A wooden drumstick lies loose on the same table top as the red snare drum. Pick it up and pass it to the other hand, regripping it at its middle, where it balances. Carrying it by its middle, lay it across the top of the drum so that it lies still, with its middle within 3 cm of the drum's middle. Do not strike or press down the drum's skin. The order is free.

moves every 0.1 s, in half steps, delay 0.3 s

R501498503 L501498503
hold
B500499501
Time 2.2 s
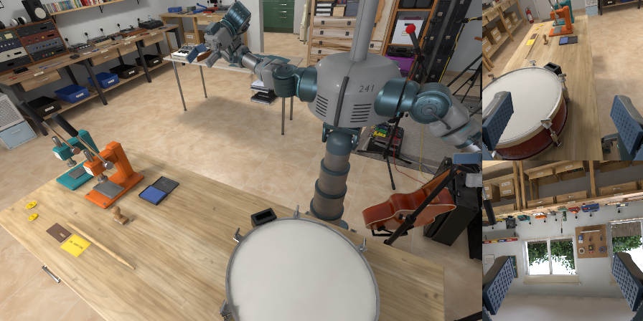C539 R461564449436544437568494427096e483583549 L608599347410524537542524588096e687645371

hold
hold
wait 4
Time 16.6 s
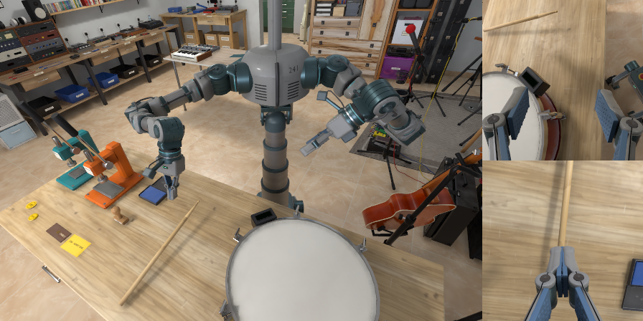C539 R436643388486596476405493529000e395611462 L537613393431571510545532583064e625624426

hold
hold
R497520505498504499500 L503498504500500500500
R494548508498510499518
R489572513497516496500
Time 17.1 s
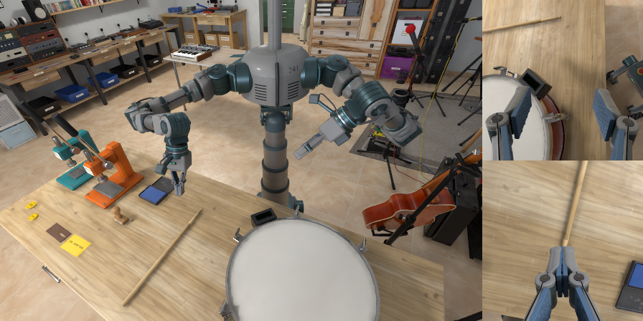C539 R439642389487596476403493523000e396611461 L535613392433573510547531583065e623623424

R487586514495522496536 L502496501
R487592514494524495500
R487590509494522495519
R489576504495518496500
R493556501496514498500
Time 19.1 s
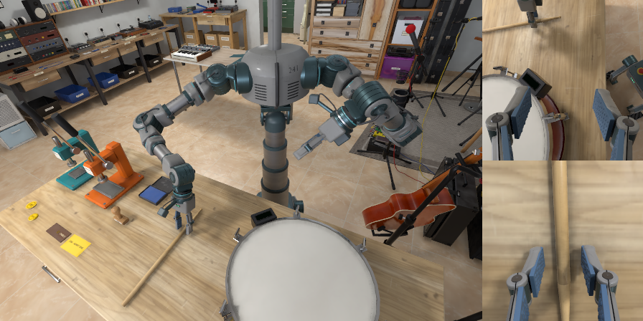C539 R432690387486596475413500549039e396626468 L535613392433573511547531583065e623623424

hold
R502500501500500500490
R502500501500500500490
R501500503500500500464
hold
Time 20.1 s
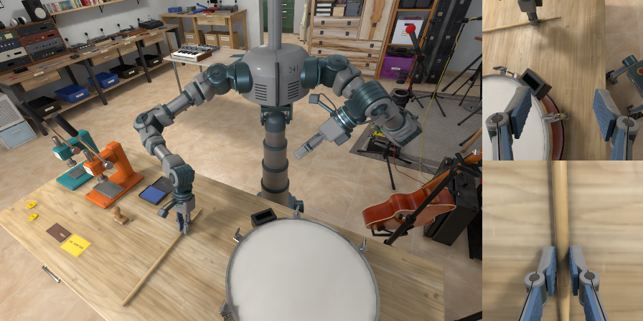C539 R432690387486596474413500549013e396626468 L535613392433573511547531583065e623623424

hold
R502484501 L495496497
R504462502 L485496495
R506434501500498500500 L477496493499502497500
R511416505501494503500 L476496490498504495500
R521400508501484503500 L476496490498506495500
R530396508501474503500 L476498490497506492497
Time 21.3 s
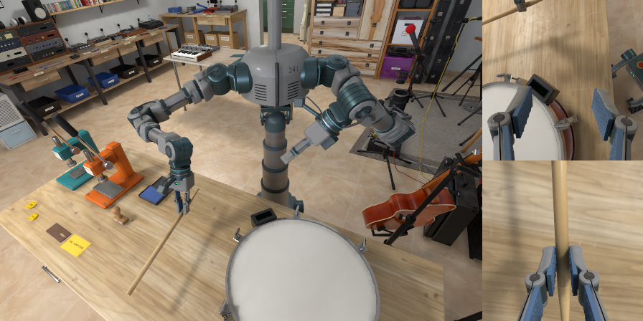C539 R439659389490596472404498528013e394615465 L525613387439578514555528579060e610617418

R558438517500464504500 L485498495497508492497
R561444516500464504500 L485498495499506493500
R565450518500462504500 L484498492499506493497
R566456519501464503500 L486500493497508492500
R568458520499464502500 L486502497497508492497
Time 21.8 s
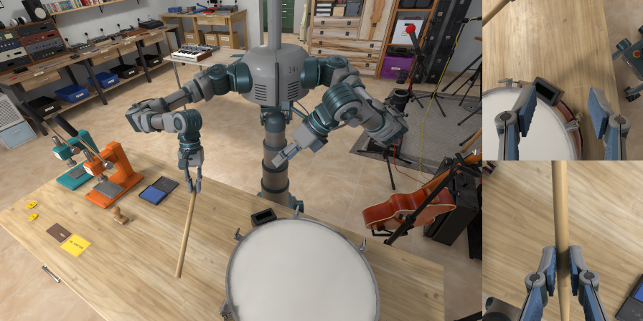C539 R453641394496595470400493493013e397611458 L519613385447583517563525574054e602612415

R570462521498462504500e525482463 L486502497499506493500
R571468524498464504500e524470465 L486506497499506493497
R577474524498464504500e527474462 L486508497499508493500
R579478525496464503500e535484459 L487510500499508493500e479480497
R572484522497470501500e532478467 L488510501498506495500e488478497
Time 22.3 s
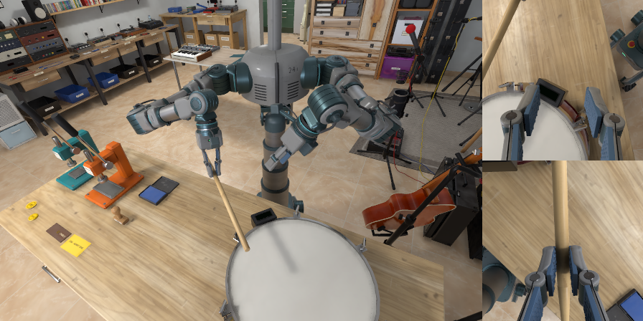C539 R471630399503595469410489459013e404606448 L514614383455587520569520569045e595608413

R560490518499476502500e524478474 L492510503497504496500e490488497
R536494513500486500500 L498506504499502497500e492494498
hold
hold
L501496503
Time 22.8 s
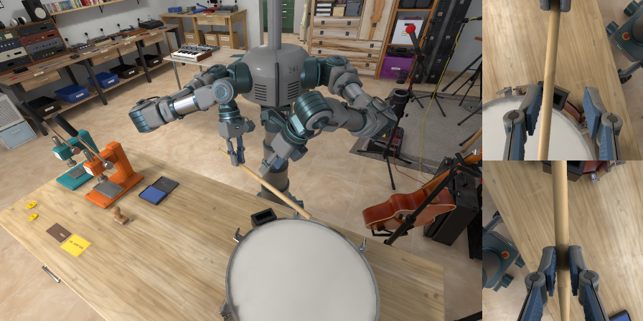C539 R489626404508595469425486436013e412601439 L510618382461589522575517565044e591604412

hold
hold
R504496502 L505494504
R505496503498500499500
L505494504
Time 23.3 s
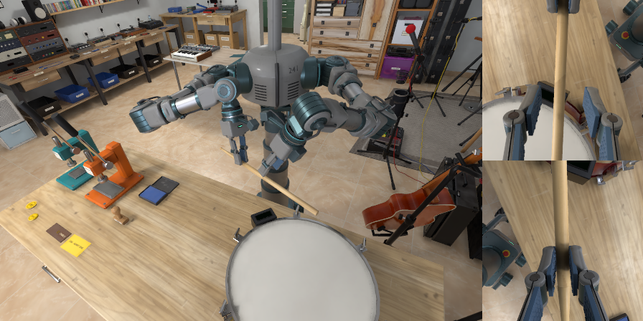C539 R489626404509595470425486435013e412601439 L510618382461590522574516565044e591604412

R504496502
hold
L503498504
L498504504500502500494
L488522505
L482536509498500499494
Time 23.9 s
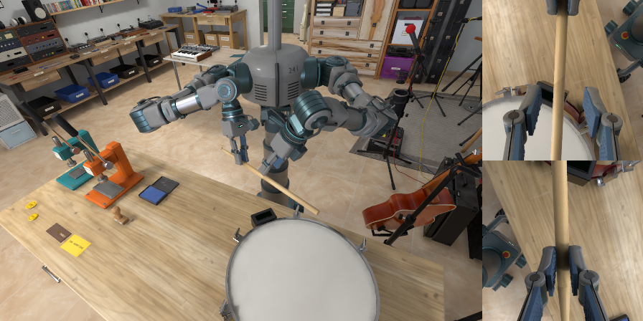C539 R490626404510595469425486435013e412601439 L511618382461590522574516565044e592604412

L484534510
L491520509
L499506506
L503500504
hold
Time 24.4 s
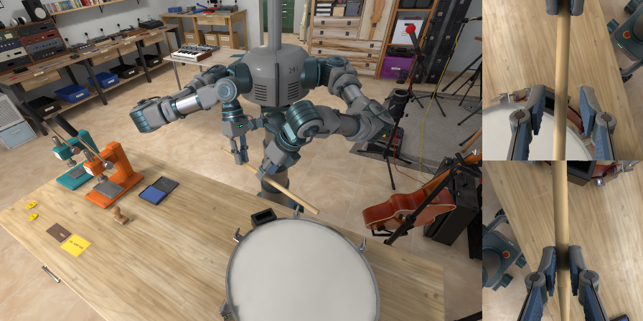C539 R490626404510595469425486435013e412601439 L507625384462590522575516564036e590608413

L502496501499502502464
hold
L503498504500500500500
hold
hold
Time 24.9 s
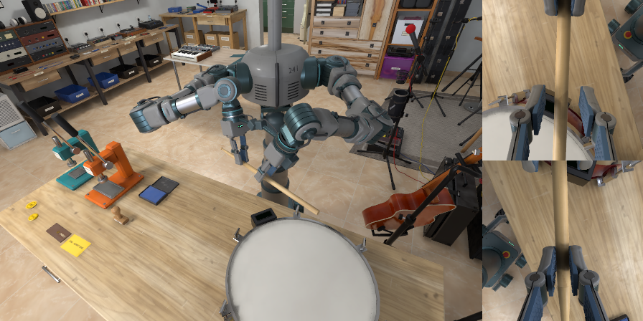C539 R490626404509595469425486435013e412601439 L507625384461590522575517563025e590609413

hold
hold
hold
R501496503499500502529
hold
hold
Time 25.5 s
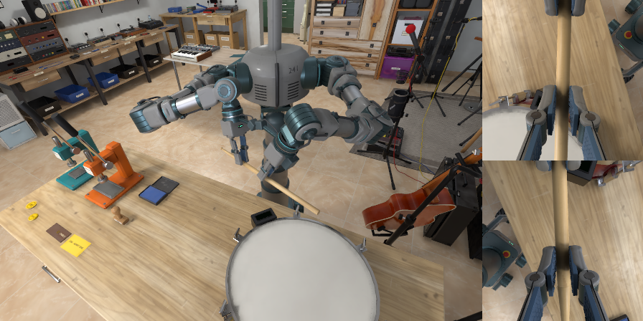C539 R490626404510595469425487435013e412601439 L507626384461590522575517564013e590609413

hold
hold
hold
R502492505 L503496499
R497474510 L507496486
R483456516500502500514 L513496473500496500500
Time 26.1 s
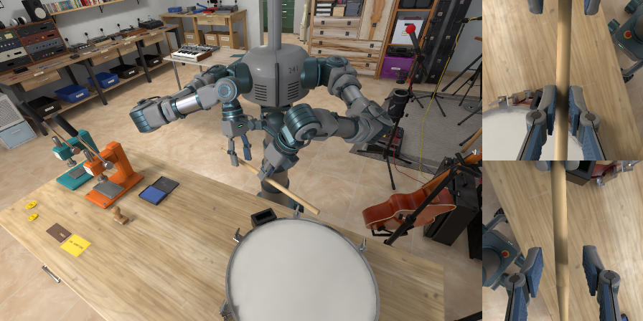C539 R489626404509595469425486435042e412601439 L507626384462590522575517564013e590609413

R463446520 L518498460501484498500
R447444521500500500532 L518500449501474498500
R433452518 L520502441503468499500
R425464517500500500522 L522504437501464498500
R420474514 L524506438502462496500
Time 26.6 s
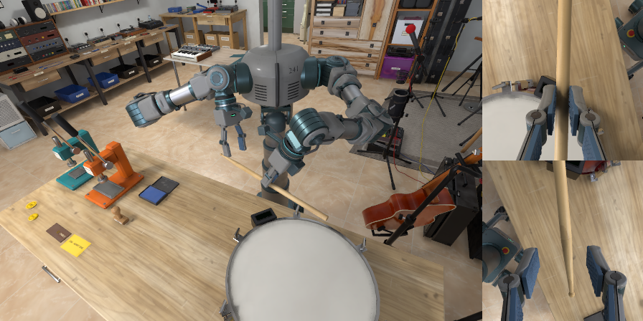C539 R482615408509595469425486436067e407596444 L510626374460590519568515572013e589607412

R423478511502500501515 L523506440502462496500
R436484509 L521506443503462499500
R454490507 L523508444503460499500
R479494506499500502500 L521508448503462499500
L520510450501462498500
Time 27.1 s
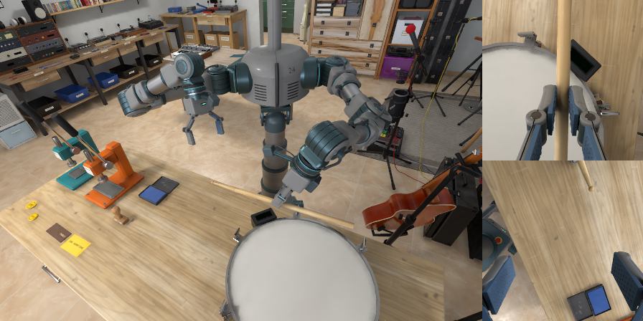C539 R461609411510595469425487435096e394595461 L515628357457590508540511591013e588604412

L521510452503462499500
L520510454502462501500
L518512455502462501500
L517514457503462499500
L517514461503462499500
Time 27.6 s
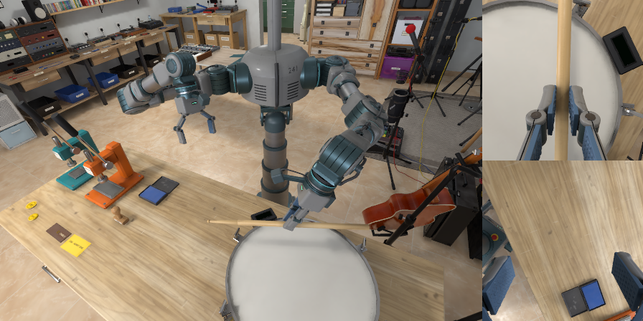C539 R458609411509595469425486435096e393595464 L520632342458590496505507600013e584602412

L516514463502462501500
L515516465502462501500
L514518471502462501500
L511520477502462501500
L509522482503464504500
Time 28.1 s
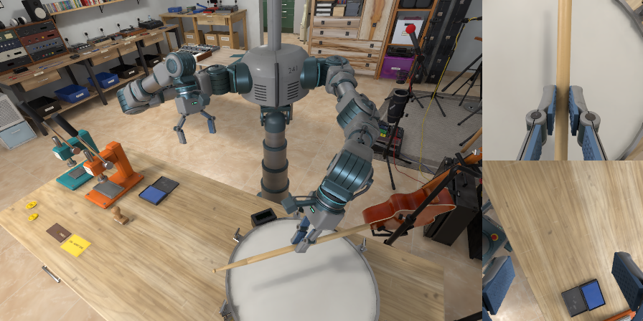C539 R458609411509595469425486435096e393595464 L523637331461591485470503595013e577600412

L507522490501470503500
L507518499500478500500
R504496502 L506506505500490500500
L504498506
hold
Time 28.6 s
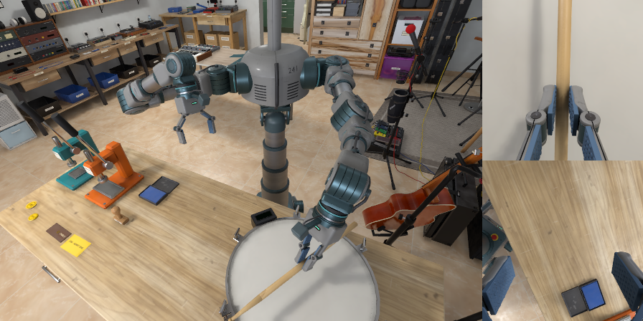C539 R458609411509595469425486435096e393595464 L525644325466591476443500582013e575602413

hold
hold
hold
L506496510
L505496512
Le498492499
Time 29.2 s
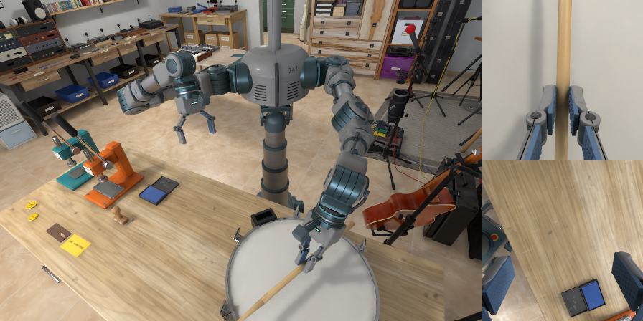C539 R458609411509595469425486435096e393595464 L525644325466591475442500581013e575603413

hold
hold
L499506506
L498516504
L498530504502500501500
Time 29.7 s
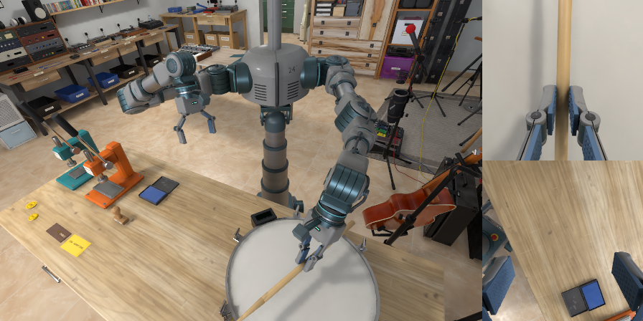C539 R458608411509595469425486435096e393595464 L525644325466591475442500581013e577602412

L497538505
L499532506
L502516505
L504506506
L505502509
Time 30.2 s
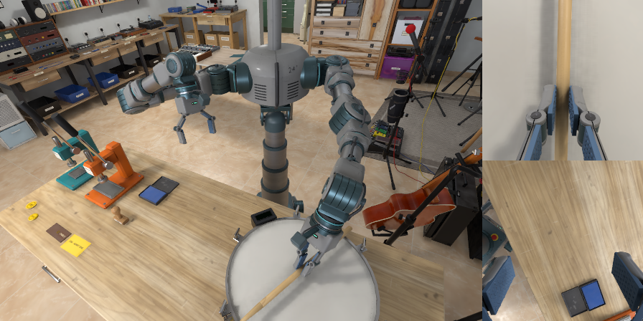C539 R458609411509595469425486435096e393595464 L524652325466591477442499582013e573605413

hold
hold
hold
L503496508500500500521
hold
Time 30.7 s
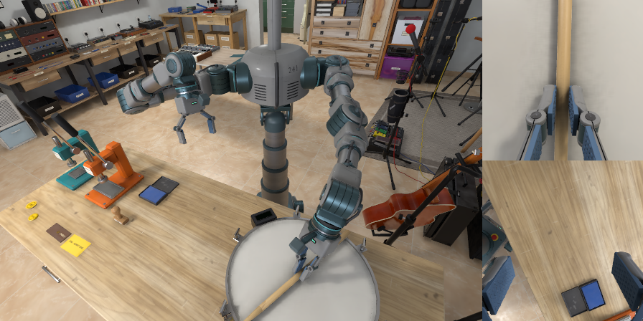C539 R458608411509595469425486435096e393595464 L524654325466591476442499582013e572605413

hold
hold
hold
hold
L506488510
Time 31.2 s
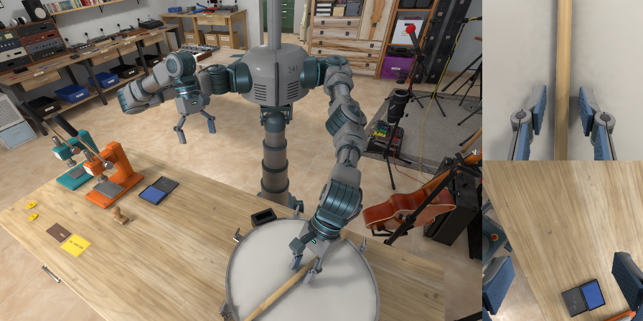C539 R458609411509595469425486435096e393595464 L523654325466591477442499582034e571605413

L514474513
L522454520499502502521
L530432526
L533420527500500500540
L533414527502500501533
L528422525502500501530
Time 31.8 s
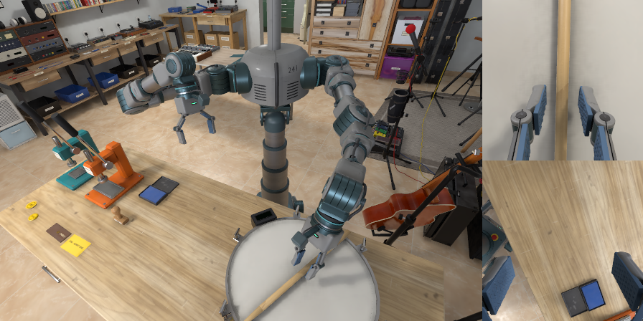C539 R458609411509595469425486435096e393595464 L526647327466591476442500582041e583606412

L523436520e521470502
L516456512
L508478506
hold
hold
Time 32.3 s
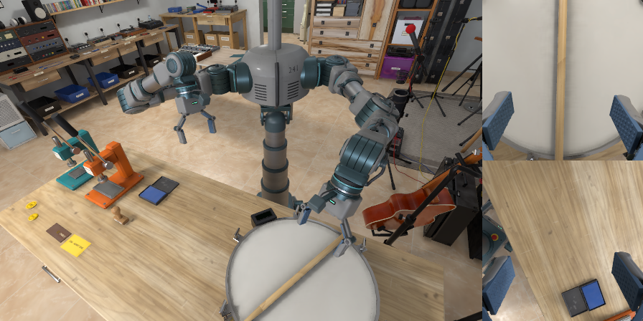C539 R458608411509595469425486435096e393595464 L534628332466591476442500581096e594599412

hold
hold
hold
L502498501
hold
hold
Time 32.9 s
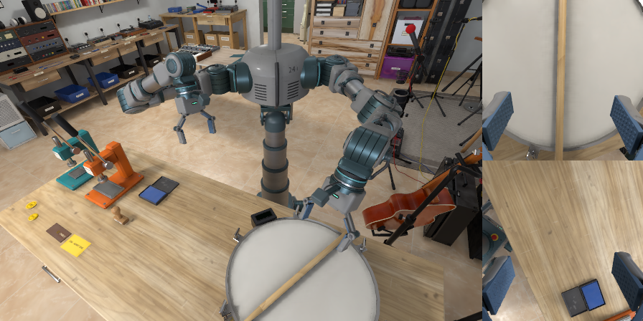C539 R458609411509595469425486435096e393595464 L534627333466591476442499582096e594599412

L503496504
hold
hold
hold
hold
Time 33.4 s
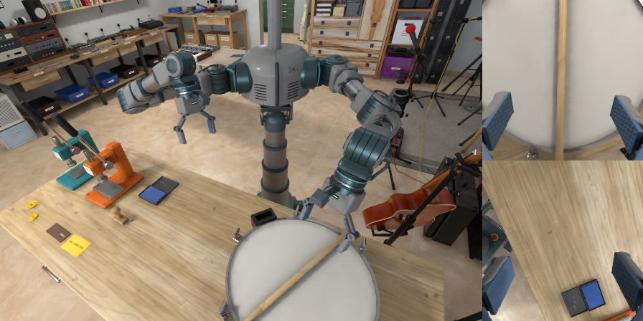C539 R458609411509595469425486435096e393595464 L534627332466591476442499582096e593599412

hold
hold
hold
hold
hold
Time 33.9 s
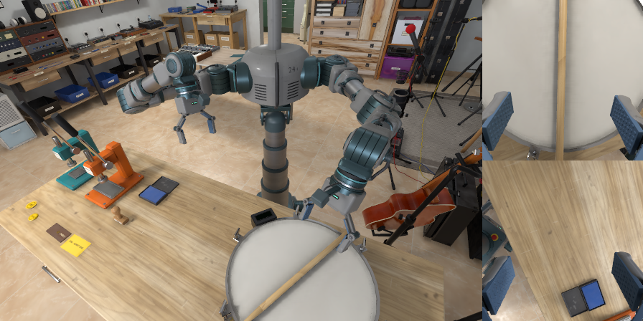C539 R458609411509595469425486435096e393595464 L534627332466591476442499582096e593599412

done
